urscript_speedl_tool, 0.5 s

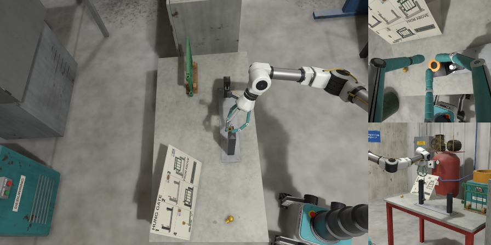R 62 1231 523, -44 82 -37, 62 58 53, 24, tips 0 -18 199, 17 9 200, -16 9 200. Base. Camera 1554, -11 90 42, 99 13 0

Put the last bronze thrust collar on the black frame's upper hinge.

speedl(in_tool([0.016, 0.019, -0.016, 0.01, -0.02, -0.02]), a=5)
rq_move(241)
set_thumb([0.000, 0.000, 0.000])
set_index([-0.003, 0.000, -0.002])
set_middle([0.000, 0.000, 0.000])
set_base([0.000, 0.000, 0.000])
